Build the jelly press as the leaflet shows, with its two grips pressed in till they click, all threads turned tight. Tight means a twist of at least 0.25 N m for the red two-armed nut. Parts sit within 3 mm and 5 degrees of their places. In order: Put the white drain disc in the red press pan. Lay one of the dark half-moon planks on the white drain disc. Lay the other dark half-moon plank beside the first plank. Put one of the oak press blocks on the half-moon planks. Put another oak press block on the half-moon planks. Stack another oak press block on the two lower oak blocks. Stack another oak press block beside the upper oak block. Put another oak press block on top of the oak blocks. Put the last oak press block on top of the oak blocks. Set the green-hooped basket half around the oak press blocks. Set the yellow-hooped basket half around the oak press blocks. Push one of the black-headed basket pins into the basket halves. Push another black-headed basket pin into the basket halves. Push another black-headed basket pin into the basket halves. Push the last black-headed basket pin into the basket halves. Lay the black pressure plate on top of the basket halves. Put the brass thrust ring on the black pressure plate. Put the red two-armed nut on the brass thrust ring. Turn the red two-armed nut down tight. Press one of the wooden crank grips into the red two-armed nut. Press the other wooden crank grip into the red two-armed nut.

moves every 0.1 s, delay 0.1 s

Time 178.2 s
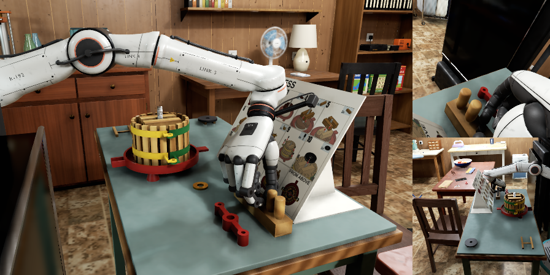C518 R530594415517596480438495422005t524547655i525585657m509562606r486557594l470556585e435515449

Rt500503500i500495500
Rt500504500i500495500
Rt500500499i500499499
Rt501502498i501497498m500500498r500500498l500500498
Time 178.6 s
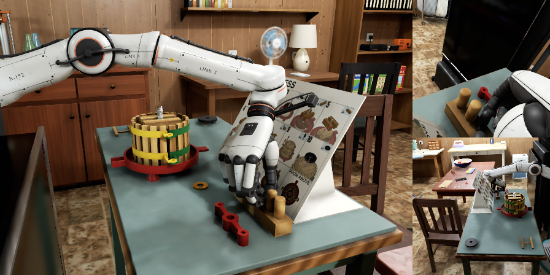C518 R530594415517596480438495422001t524549655i526581658m509562605r486557594l470556585e435515449

Ri501497497m500499495r500500496l501500496
Rt501504498i501496498r500500496
Rt500504499m500500495r500500496l501501496
Rm500500495r500500496l501501496
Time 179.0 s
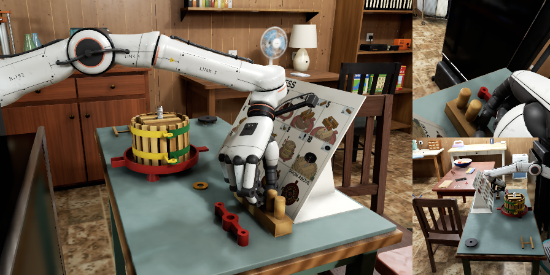C518 R530594415517596480438495422000t525549654i526580656m509561601r486557590l470556581e435515449

Rr500500496
R499498500m500500496r500501496l500501497
R499491500m500500496r500501496l500501497
R499482501
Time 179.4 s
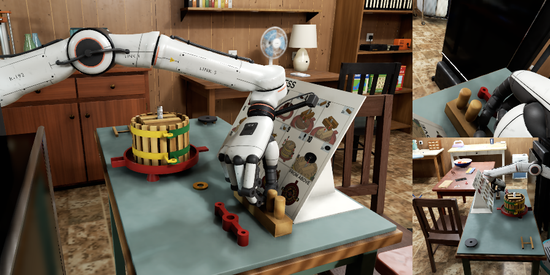C518 R530594415517597480438495422000t524550654i526580656m509562596r486557585l470557577e435515449

R498471502m500501497r500501498l500501498
R495464506r499502498
R486462517
R477464529
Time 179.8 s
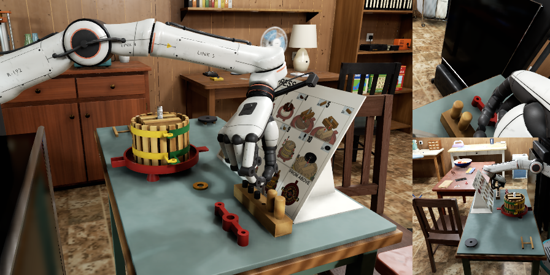C518 R529581417517596480438495422001t524550654i526580656m509563592r486559582l469558574e433511449

R472466536
R470469537
R470471538
R468472540
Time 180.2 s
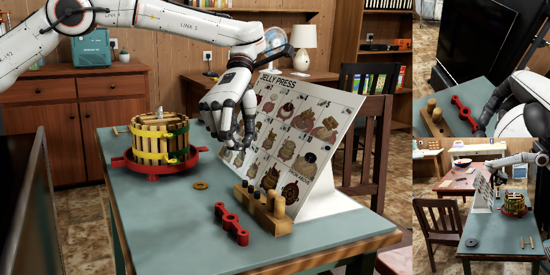C518 R518567432518596480438495421001t524550654i526580656m509563592r486559582l469559574e423495455

R468475541
R468477541
R467480542
R466483542
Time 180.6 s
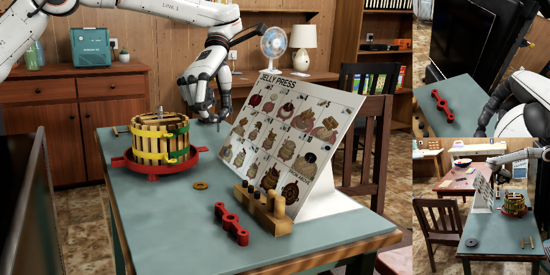C518 R504556450518596480438495421001t524550654i526580656m509563592r486559582l469559574e412484460

R465486544
R465488544
R466492544
R466495544
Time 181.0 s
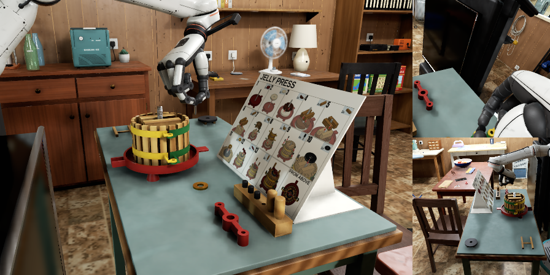C518 R490550469518596480438495421001t524550654i526580656m509563592r486559582l469559574e403478466

R465500544
R465502545
R465506545
R466508543
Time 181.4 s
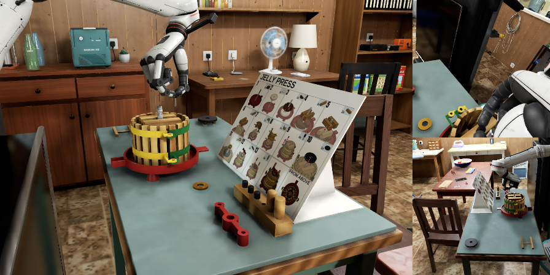C518 R475550488518596480438495421001t524550654i526580656m509563592r486559582l469559574e396475472

R465512543
R467516542
R471523538
R475530532501499501500
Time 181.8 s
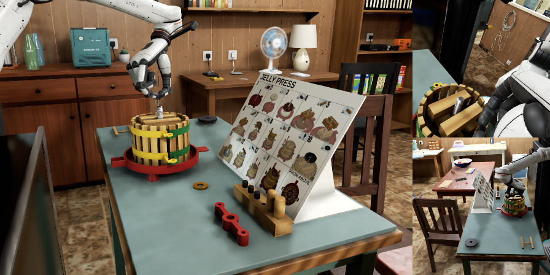C518 R461556507518596479438495422001t524550654i526580656m509563592r486559582l469559574e392476479

R482533521
R490533511
R496527504
R499518500
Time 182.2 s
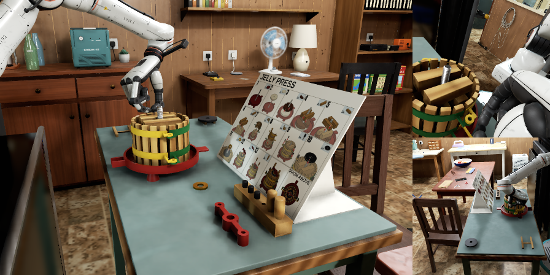C518 R454571515518596479439494421001t524550654i526580656m509563592r486559582l469559574e392480485

R500508499
R500502499501500500500
hold
hold
hold
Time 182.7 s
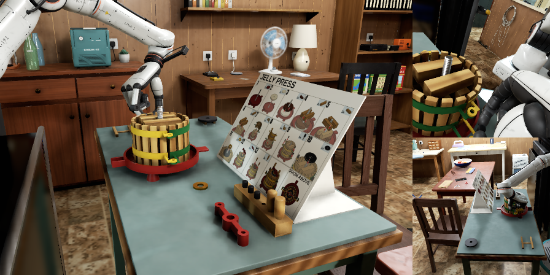C518 R454574516518596480439495421001t524550654i526580656m509563592r486559582l469559574e393481486

hold
R500499498t502503499i500497499r500501499
R500499497
hold
hold
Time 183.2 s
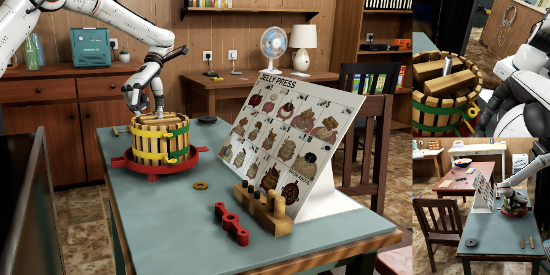C518 R454574515518596480439495421001t525549654i526580657m509563592r486560581l469559574e392481486

R500499499
hold
R500500499501500500500
R499503498503500499500
R499504497504500499500
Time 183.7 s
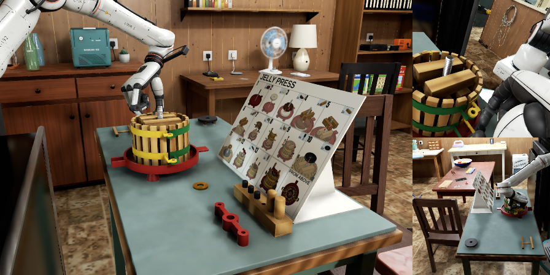C518 R454574515518597481439495421001t525549654i526580657m509563592r486560581l469559574e393481486

R499504497504500499500
R499504498504500499500
R499504498504500499500
R499503498504500499500
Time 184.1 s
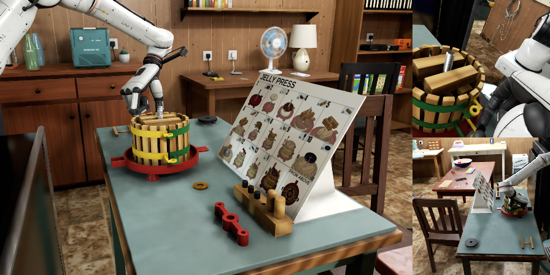C518 R454577515519597486439501421001t525549654i526580657m509563592r486560581l469559574e391478484

R499504498
R500505499
R500505499
R499504499
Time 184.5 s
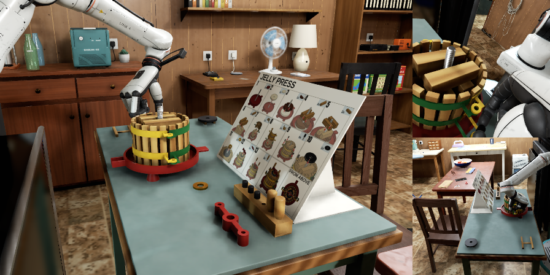C518 R454579515520597489439504421001t525549654i526580657m509563592r486560581l469559574e391477483

R499505499
R499505499
R499505499
R500499499t499503499
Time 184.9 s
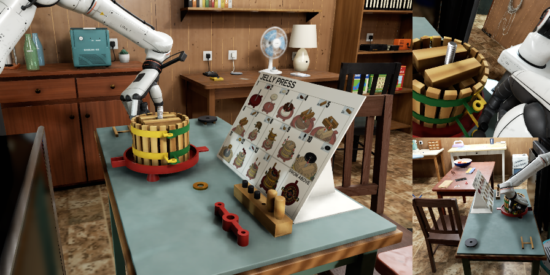C518 R454581515520597489439504421001t526550654i526580656m509563592r486560581l469559574e391478483

hold
hold
hold
hold
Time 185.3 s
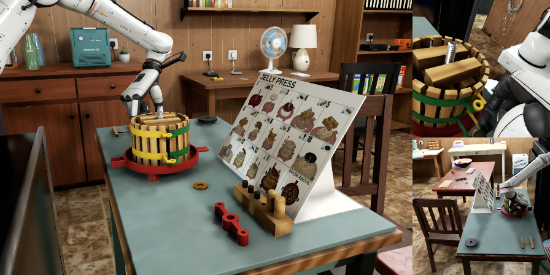C518 R454581515520597489439504421000t525550654i526580656m509563592r486560581l469559574e391478483

hold
R499494499
R499489499t500502500m500500501r500500501l501499501
R499486499m500500503r500499503l501499502
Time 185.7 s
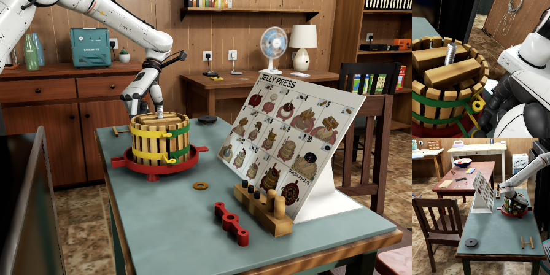C518 R454580515520597489439504421000t525550654i526580656m509563592r486560581l469559574e391478483

R500486499m500500504l501499503
R500487499t500502499r500500503
R500489499
hold
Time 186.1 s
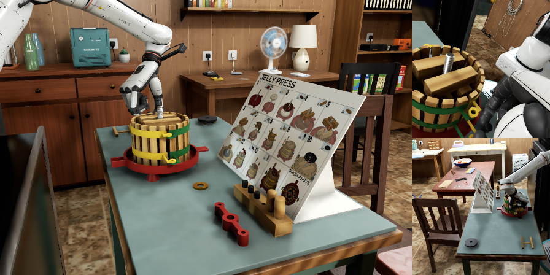C518 R454574515520597490439504421000t524550655i526580656m509563595r486559585l470557577e390476482

hold
hold
hold
R500493498500502503500
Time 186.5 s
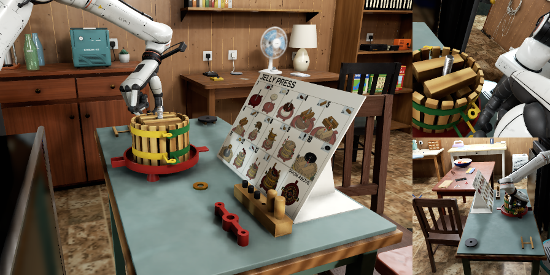C518 R454574515520597489439504421000t524550654i526580656m509563596r486559585l470557577e390476482

R501488497501504506500
R502486498502505507500
R501486498501505507500
R501485497501505508500
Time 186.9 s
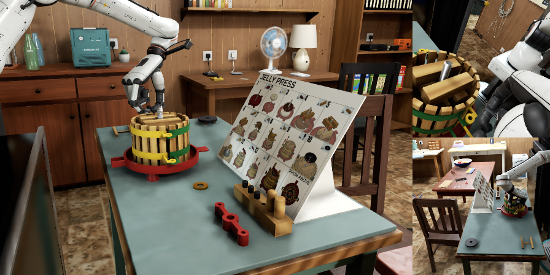C518 R454569515511599490434500425000t524550654i526580656m509563596r486559586l470557577e392477481

R501485497501506508500t500503499r500500499
R501487497501505507500i500497499m500500499l500500499
R501491498500503505500t500504499i500496499m500500498r500500498l500501498
R501495499500502502500m500500497r500501497l500501498
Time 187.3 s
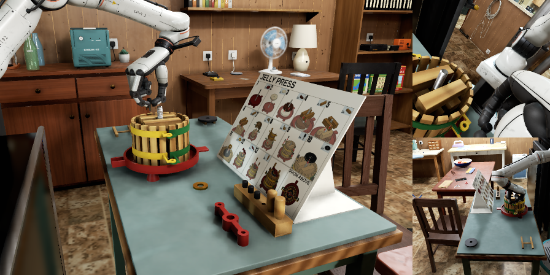C518 R454563514500600491429493429000t524550654i526580656m509563595r486559585l469557577e397480481

Rl501501498
R499500499
Rt501502499i501498499m500500501r499500500l501500500
R499500499m500500502r499499502l500499502
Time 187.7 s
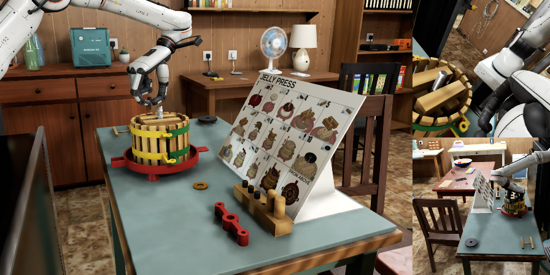C518 R454563514499600491429492430000t524550655i526580657m509563593r486560582l470559575e398481481

R499505499m500500503
R500510499500500501500r500499502l501499502
R500513499
R500513499
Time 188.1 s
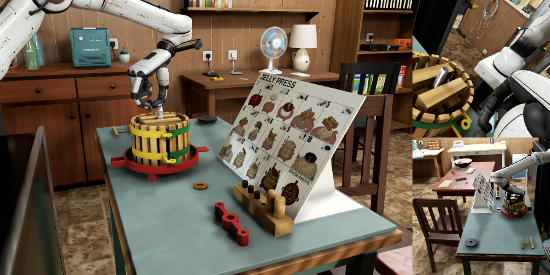C518 R454566514498600490429492430000t525550655i526580657m509563595r486559585l469557577e398482482

R499513499500500500500
R499513499499500500500
R500513499
R499513499
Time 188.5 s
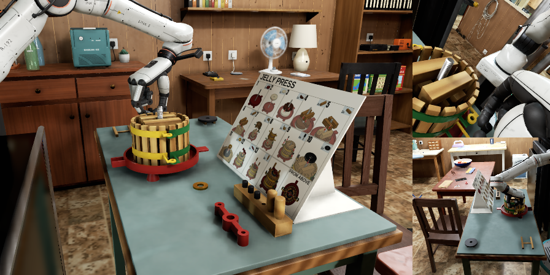C518 R454572514497599489429490431000t525550655i527580657m509563596r486559585l470557577e400484483

R499513499500500501500
R500513499
R500512499
R500510499
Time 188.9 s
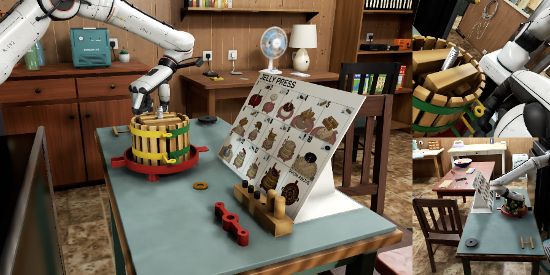C518 R454579514496599489429489431000t525550655i527580657m509563596r486559585l470557577e401486484

R499505499
hold
hold
hold
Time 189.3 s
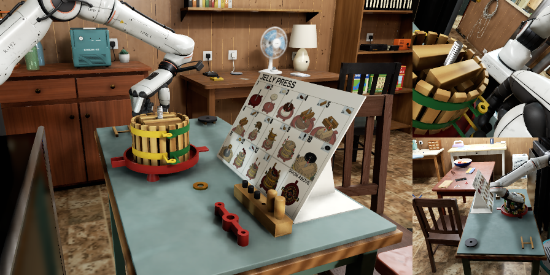C518 R454581514496599489429490431000t525550655i527580657m509563596r486559585l470557577e402487485

hold
R500501499
R500502499
R500503499
R500503499
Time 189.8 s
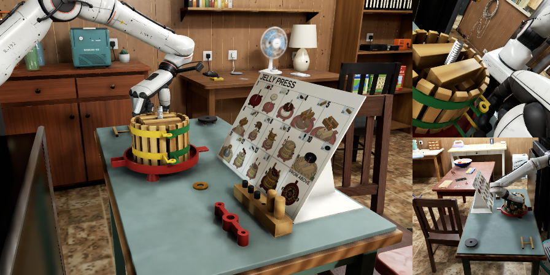C518 R454582514496599489429490431000t525550655i527580657m509563596r486559585l470557577e402487485

R500504499
R500504499
R499503499
R499503499
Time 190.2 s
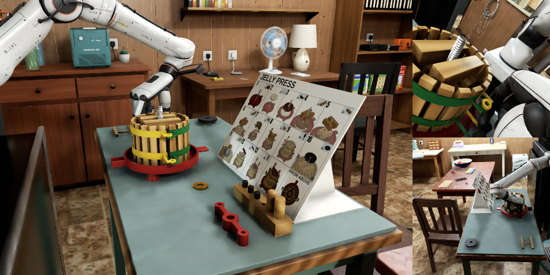C518 R455584514496599489429490431000t525550655i527580657m509563596r486559585l470557577e403488485

R500503499
R500503499
hold
hold
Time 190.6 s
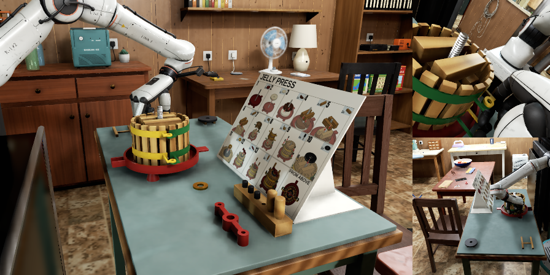C518 R455585514496599489429490431000t525550655i527580657m509563596r486559585l470557577e403488486

hold
Rt500501499i500499499
Rt499500500i500499500l500500501
R500498499t500499500i500501500l500500501
R500497499t500498500i500502500l500500499
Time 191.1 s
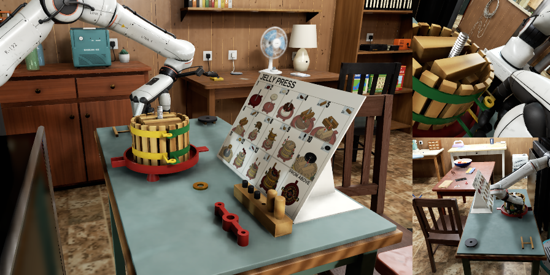C518 R455585514496599489429490431000t524550655i526580657m509563596r486559585l469557577e403488486

R499496499t501497500i500503500l500500499
R499496499i500503500
R499495499t500494500i499508500m500499504r500500503l501500502
R500494499t500497500m500499507
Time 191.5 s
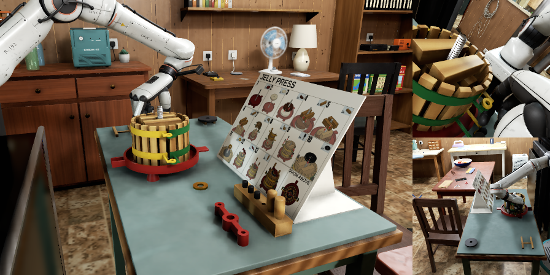C518 R454584514496599489429490431005t525547655i526583657m509563596r486559585l469557577e403488485

R500495499m499500507l501500502
Ri499501500m499500505r500500503l500500502
Rm500500503l500500502
Rm500500502r500500503l500500502
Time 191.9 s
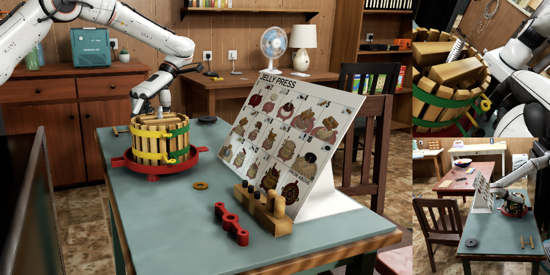C518 R455582514496599489429490431010t525544655i525590657m509562604r486558589l469557580e402487485

Rt500501500r500500503l500500502
R499497499l501500502
R499494499r500499502l501500502
R500490499r500499502l501499502
R500486499
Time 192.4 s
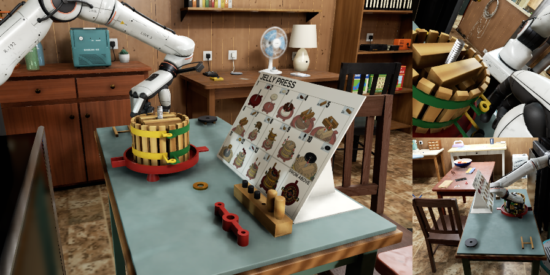C518 R454581514497599489429490431010t525545655i525590657m509562605r486558592l469557583e402487485

R499484499
R499486499
R500492499
hold
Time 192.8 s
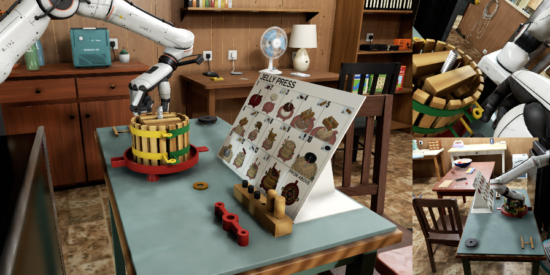C518 R454575514497599489429490431010t525545655i525590657m509562605r486557594l470556584e401485484

hold
hold
R499491499t500498500i500501500
R500481498500499500500
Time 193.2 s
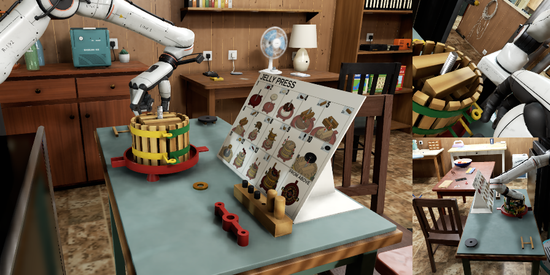C518 R455575514496599489429490431010t525545655i525590657m509562605r486557594l470556584e401485484

R503472494500495500500i500501499
R507469489500491500500
R511471485500487500500
R514477481500484500500
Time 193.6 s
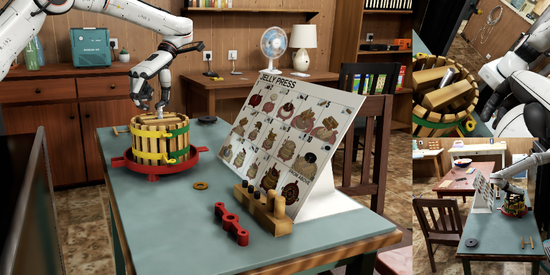C518 R456564512497599489434490426012t525543655i525591656m509562605r486557594l470556584e399482482

R515483478500482500500
R516487478500481500500
R516490478499481500500
R516492478499482499500
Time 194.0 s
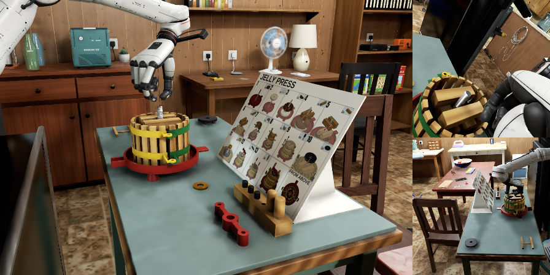C518 R463556504500599490456491411012t525543655i525591656m509562605r486557594l470556584e395477478

R516492478500481499500
R515493478500481500500
R516494478500481500500
R516495479500482499500
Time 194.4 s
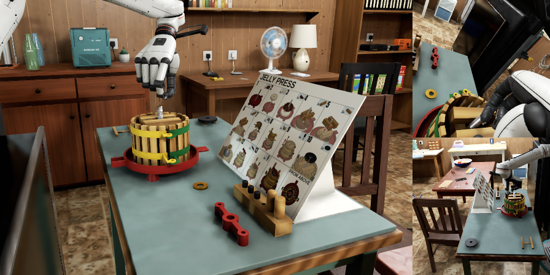C518 R470553495502600490483491402012t525543655i525591656m509562605r486557594l470556584e390472472

R516496478500482499500
R515497478500482500500
R515498479500481500500
R516499479500481499500
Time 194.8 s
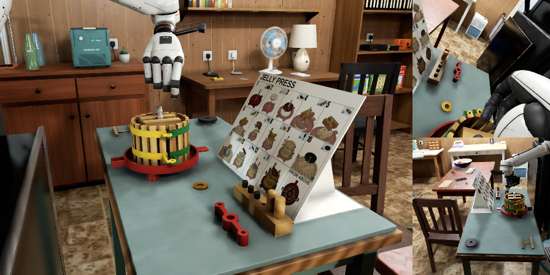C518 R478552486504600491510491401012t525543655i525591656m509562605r486557594l470556584e385467466

R516500479501482499500
R516500478501482499500
R515501478500481499500
R515502478500481499500
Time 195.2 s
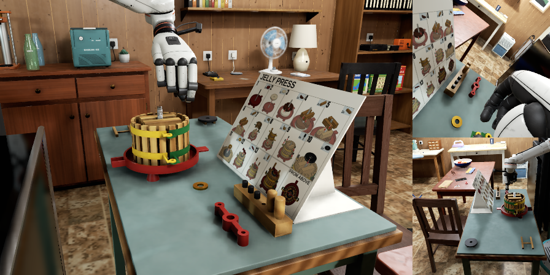C518 R485552477505600493537492408012t525543655i525591656m509562605r486557594l470556584e379463459

R515504479500482500500
R516505479500482500500
R516506478500481499500
R516506478501481499500
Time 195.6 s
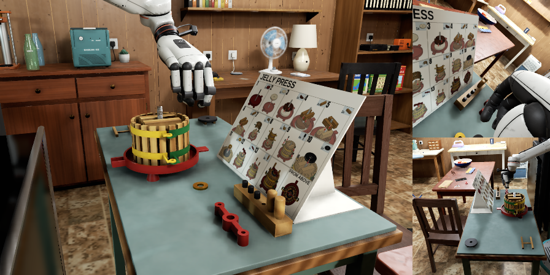C518 R493554468506600495562492422012t525543655i525591656m509562605r486557594l470556584e375461453

R516507479501482499500
R516509479500482499500
R516510478500481499500
R516510478501481499500
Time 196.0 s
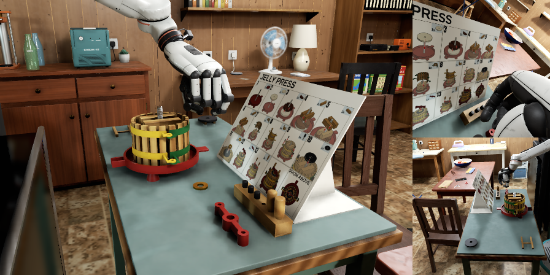C518 R500557459506600496582493442012t525543655i525591656m509562605r486557594l470556584e373460448

R516511479501482500500
R516513479500482500500
R515513480500483499500
R514512481501484499500
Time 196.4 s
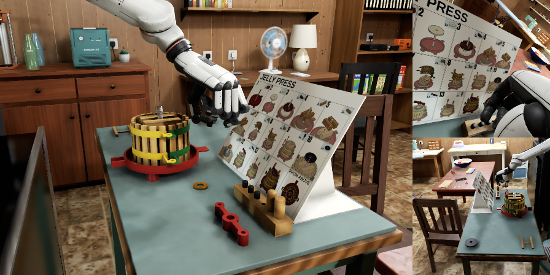C518 R507563451505600498595494468012t525543655i525591656m509562605r486557594l470556584e376461445

R513512482501485499500
R512511484501487499500
R511511485501488499500
R511511486500488499500
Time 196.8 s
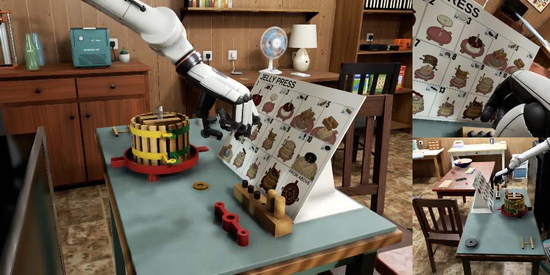C518 R513568443505600499599495490012t525543655i525591656m509562605r486557594l470556584e382462442

R511512485500488499500
R511512485501488499500
R512513485501487500500
R513514484500485500500
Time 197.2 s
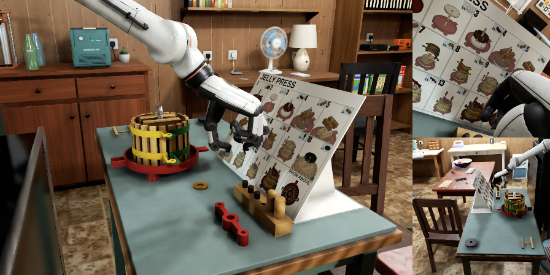C518 R518574437505600500599495509012t525543655i525591656m509562605r486557594l470556584e389466438

R514516483500485499500
R513520484501486499500
R510523487501488499500
R505521492
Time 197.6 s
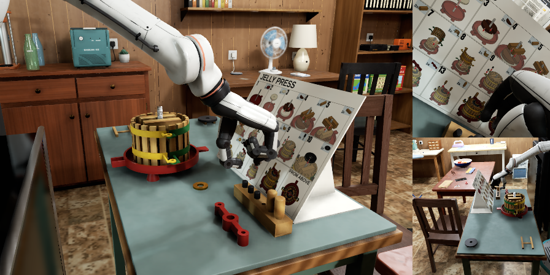C518 R524581430505600500595495531012t525543655i525591656m509562605r486557594l470556584e400472432

R501515497500498499500
hold
R499501500500500500500
hold
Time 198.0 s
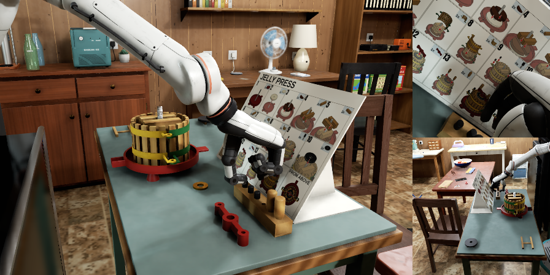C518 R526588428505600501593495537012t525543655i525591656m509562605r486557594l470556584e405476430

hold
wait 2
R498498502
hold
R498498501
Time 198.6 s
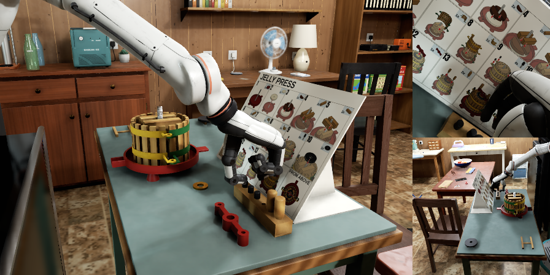C518 R526588428505600501593495536012t525543655i525591656m509562605r486557594l470556584e405476430

hold
hold
R499506500
R499513500
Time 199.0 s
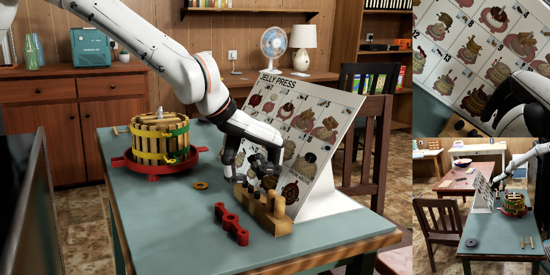C518 R526588428505600501593495536012t525543655i525591656m509562605r486557594l470556584e405476430

R499516500
R499511500
R499506500
R499501500
